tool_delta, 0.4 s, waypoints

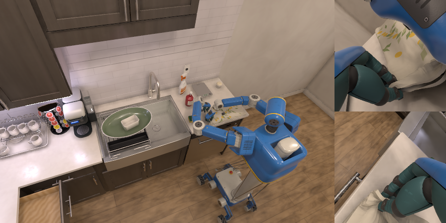R 517 1528 1185, 26 96 9, -90 28 -33, 1, tips 15 35 125, 21 51 126, 5 51 127. L 489 1506 1292, 8 100 4, -91 9 -40, 1, tips 16 -35 125, 21 -51 126, 6 -50 125. Base. Camera 2475, 5 77 64, 100 -7 0

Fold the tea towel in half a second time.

R501480489485500500499t506542477i497474486m500484490 L500486500500500500499t504458478i497527486m499513493
